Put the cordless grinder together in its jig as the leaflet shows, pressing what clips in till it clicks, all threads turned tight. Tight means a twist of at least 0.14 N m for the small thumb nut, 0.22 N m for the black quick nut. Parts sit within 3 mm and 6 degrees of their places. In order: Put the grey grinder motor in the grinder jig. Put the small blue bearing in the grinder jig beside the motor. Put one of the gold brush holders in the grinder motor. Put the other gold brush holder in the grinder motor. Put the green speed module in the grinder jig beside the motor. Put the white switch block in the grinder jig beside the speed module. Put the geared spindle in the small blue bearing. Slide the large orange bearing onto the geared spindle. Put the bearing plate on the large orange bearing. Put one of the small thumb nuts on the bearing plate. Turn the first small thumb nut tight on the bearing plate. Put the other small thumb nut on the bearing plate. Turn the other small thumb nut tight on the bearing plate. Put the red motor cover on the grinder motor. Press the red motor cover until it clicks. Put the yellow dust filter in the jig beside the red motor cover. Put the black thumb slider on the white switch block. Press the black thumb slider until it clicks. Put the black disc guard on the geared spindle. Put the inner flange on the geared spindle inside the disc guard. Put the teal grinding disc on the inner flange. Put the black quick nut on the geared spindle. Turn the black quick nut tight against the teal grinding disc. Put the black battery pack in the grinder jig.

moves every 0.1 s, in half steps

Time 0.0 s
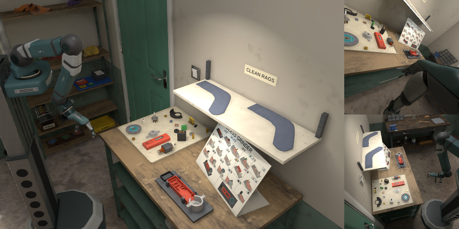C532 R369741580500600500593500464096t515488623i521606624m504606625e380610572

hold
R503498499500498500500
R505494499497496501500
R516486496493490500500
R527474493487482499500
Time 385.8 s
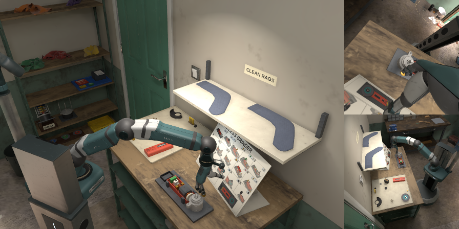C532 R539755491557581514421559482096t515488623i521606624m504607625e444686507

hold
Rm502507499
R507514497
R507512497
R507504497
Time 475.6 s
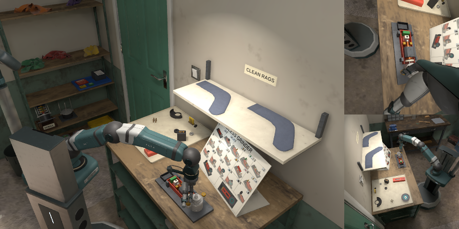C532 R508754465493580440510560579096t515488623i521602625m504606625e430688507

R535500500500380500500
R535500507500380500500
R535498516500378500500
R531500519500386500500
R518506513500428500500
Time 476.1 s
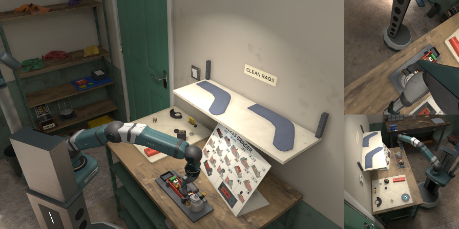C532 R518754468547580462438560550096t515488623i521602625m504606625e431689508

R506512506500470500500
R501514503
R498512499500508500500
R490512489500548500500
R479510480500592500500
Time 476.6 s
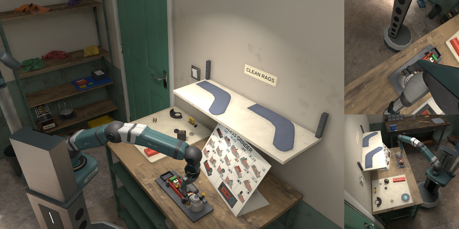C532 R517755468544580460441560554096t515488623i521602625m504603625e431689508

R472508481498616499500m500504500
R466508482498622499500m500505500
R464508490498622499500m500506500
R462508498500622500500m500506500
R464510506500624500500m500507500
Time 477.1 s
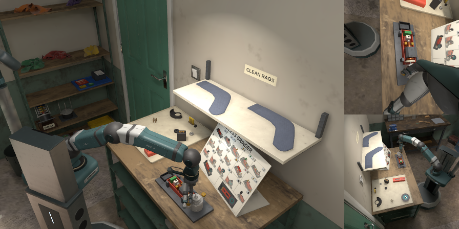C532 R506755465482580443524560576096t515488623i521602625m503604625e430689507

R467510513500622500500m501507500
R471510520500620500500
R474510527502620501500m501507500
R481510531502620501500
R486510534501620503500m500508500
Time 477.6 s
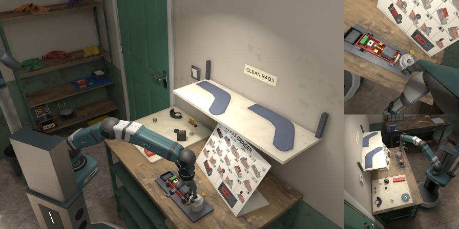C532 R499755473443581486579559518096t515488623i521602625m504605625e427683507

R496510537502620504500
R503510537502618504500
R510512534502616504500
R515512533502616504500m501508499
R522512530502616504500
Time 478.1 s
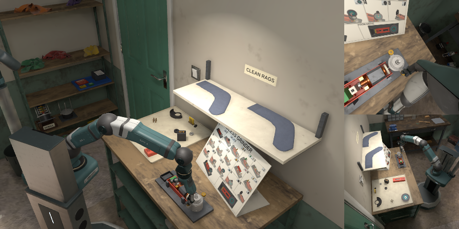C532 R502755484459581542557559443096t515488623i521602625m503605626e424679509

R528512524502616504500
R532512517502616504500m502509499
R533512511502616504500
R536512503502616504500
R536514498501614503500m502508498
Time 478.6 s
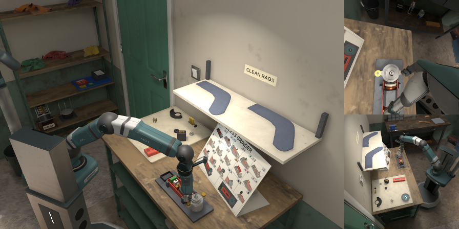C532 R512755486514580558483560422096t515488623i521602625m504606626e425679511

R534514490502616501500m502508498
R532514482502616501500
R529512475500618500500
R522512471500618500500
R515512464500618500500
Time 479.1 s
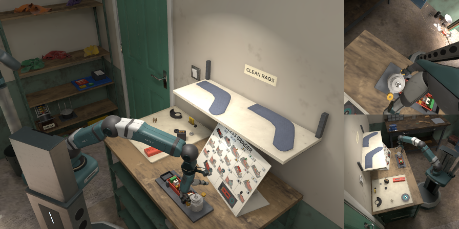C532 R520755479557580520424560474096t515488623i521602625m505607625e428683511

R510512464500612500500
R506512475499574497500m500507500
R505512489499532497500
hold
hold
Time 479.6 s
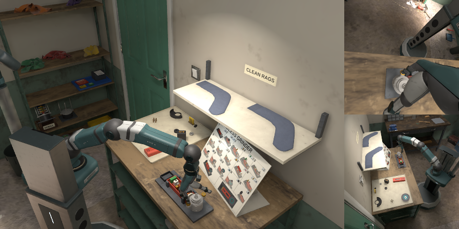C532 R520755475559581495420559508096t515488623i521602625m505607625e430687510

Rm500506499
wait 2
Rm500505500
R505508499
R505500499
R504494505499484497500
R501494517499440497500
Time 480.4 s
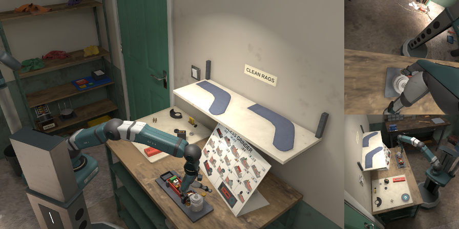C532 R521754475559581497420559505096t515488623i521602625m504610625e430687510

R495494527499402497500m500502500
R489498533499386497500m500497500
R483498532501384498500m500495500
R476500528500384500500
R471500520500386500500
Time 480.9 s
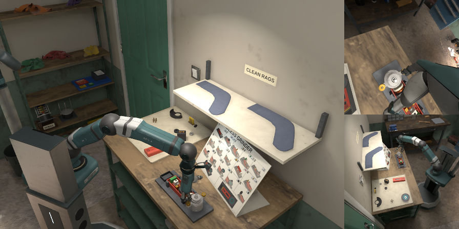C532 R516754485533580550456560433096t515488623i521602625m504607625e426681511

R467500515500386500500m500499500
R466500510500386500500
R465500504500386500500
R465500495500386500500
R468500487500386500500
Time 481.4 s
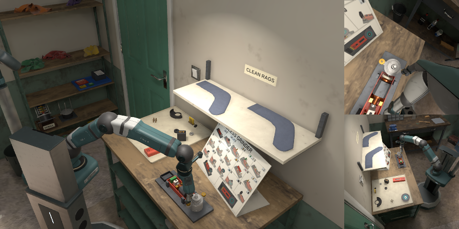C532 R505754486476580555533560427096t515488623i521602625m504607625e424678510

R471500482500386500500
R474500477500386500500
R479500473500386500500
R485500467500384500500
R490500466500384500500
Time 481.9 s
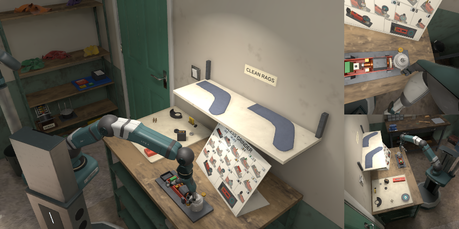C532 R498754478441580509579560488096t515488623i521602625m504607625e425680508

R498500464500384500500
R505500465500384500500
R514500466500382500500
R520500470500382500500
R527502474500382500500
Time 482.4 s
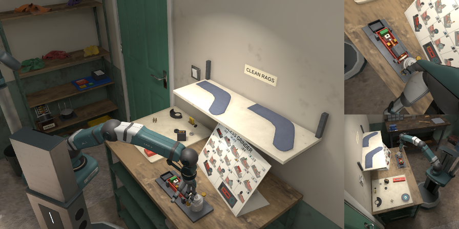C532 R502754467462580454551560561096t515488623i521602625m504607625e428686507

R530500481500380500500
R533500487500380500500
R535500496500380500500
R537500501500380500500
R537500508500380500500
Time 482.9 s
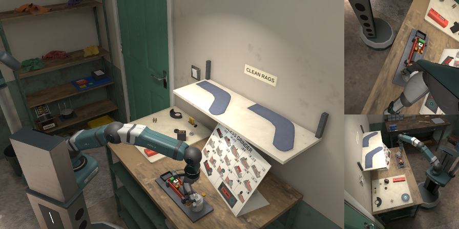C532 R513754465521580444472560575096t515488623i521602625m504607625e431689507

R532498517500380500500
R525502520500396500500
R515508514500440500500
R505514503500480500500
R500514500
